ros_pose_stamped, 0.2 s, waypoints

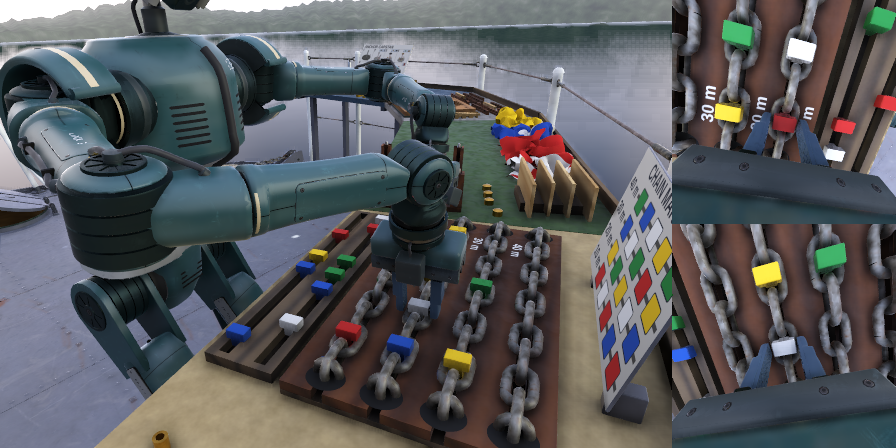R 516 -94 40, -1 21 -98, 100 0 -1, 37. L 448 177 41, -1 -20 -98, -100 1 1, 37. Base. Camera 640 -607 399, -39 82 -41, 91 42 -3
right_pose: {position: {x: 0.5160, y: -0.0937, z: 0.0403}, orientation: {x: -0.705, y: -0.702, z: -0.072, w: 0.078}}
right_gripper: {position: 0.0366}
left_pose: {position: {x: 0.4482, y: 0.1770, z: 0.0411}, orientation: {x: 0.700, y: -0.707, z: 0.068, w: 0.073}}
left_gripper: {position: 0.0366}
base: {forward: 0.0000, left: 0.0000, turn_left: 0.000}

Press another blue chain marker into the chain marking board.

right_pose: {position: {x: 0.5154, y: -0.0950, z: 0.0483}, orientation: {x: -0.704, y: -0.702, z: -0.072, w: 0.079}}
right_gripper: {position: 0.0496}
left_pose: {position: {x: 0.4470, y: 0.1763, z: 0.0490}, orientation: {x: 0.700, y: -0.707, z: 0.072, w: 0.075}}
left_gripper: {position: 0.0496}
